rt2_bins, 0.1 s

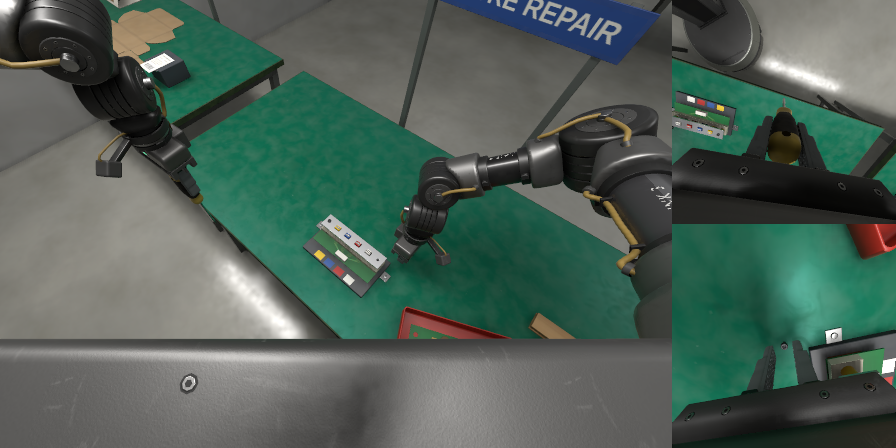R 431 -189 815, 0 0 -100, -74 67 0, 25. L 471 301 1075, -1 0 -100, 60 80 0, 32. Base. Head 0 60. Camera 117 0 1528, 50 0 -87, 0 -100 0

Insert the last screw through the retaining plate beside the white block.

0 128 128 126 128 128 128 198 128 128 128 128 128 128 255 128 128 128 128 128
